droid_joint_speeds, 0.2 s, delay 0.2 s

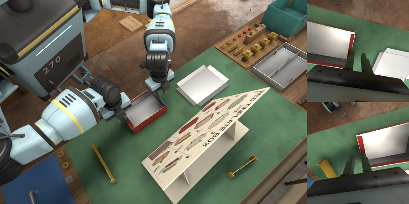R joints 121 25 -102 109 -90 80 -73, 441 -73 77, 0 -3 -100, 39 92 -3, 21. L joints 108 28 -88 94 81 -90 43, 522 119 64, 0 2 -100, 39 92 2, 20. Torso joints 402. Base. Camera 767 -234 725, -33 39 -86, 85 51 -10

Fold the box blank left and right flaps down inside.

[-0.03, 0.01, -0.04, 0.01, -0.04, -0.04, 0.00, 0.79, 0.00, 0.00, 0.00, 0.00, 0.00, 0.00, 0.00, 0.79, -0.001, 0.000, 0.000, 0.00]
